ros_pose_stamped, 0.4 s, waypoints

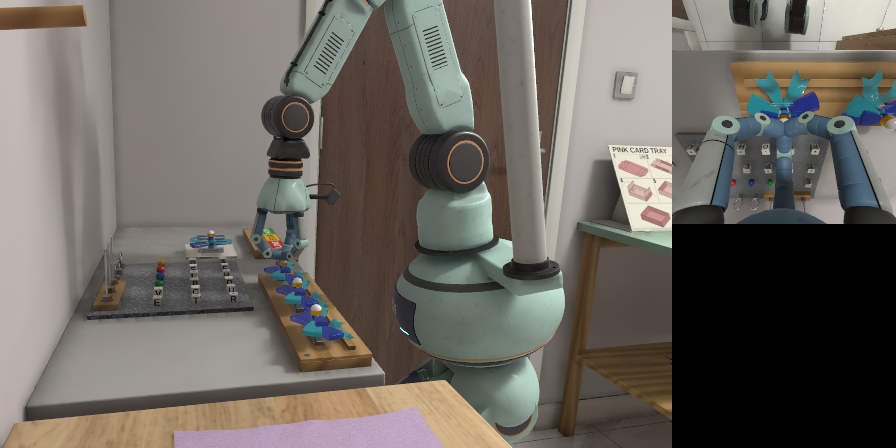R 281 74 61, 1 0 -100, 38 92 1, 0, tips 0 -6 131, 6 3 131, -5 3 131. Base. Camera 333 1022 314, -15 -97 -19, -99 14 4
pose: {position: {x: 0.2814, y: 0.0740, z: 0.0612}, orientation: {x: 0.195, y: 0.981, z: 0.003, w: 0.005}}
gripper: {position: 0.0000}
thumb: {thumb_x: 0.0000, thumb_y: -0.0059, thumb_z: 0.1308}
index: {index_x: 0.0058, index_y: 0.0029, index_z: 0.1309}
middle: {middle_x: -0.0052, middle_y: 0.0031, middle_z: 0.1311}
base: {forward: 0.0000, left: 0.0000, turn_left: 0.000}

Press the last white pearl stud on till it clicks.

pose: {position: {x: 0.2800, y: 0.0742, z: 0.0644}, orientation: {x: 0.195, y: 0.981, z: 0.001, w: 0.003}}
gripper: {position: 0.0042}
thumb: {thumb_x: 0.0000, thumb_y: -0.0189, thumb_z: 0.1333}
index: {index_x: 0.0156, index_y: 0.0087, index_z: 0.1324}
middle: {middle_x: -0.0160, middle_y: 0.0089, middle_z: 0.1327}
base: {forward: -0.0001, left: 0.0000, turn_left: 0.000}
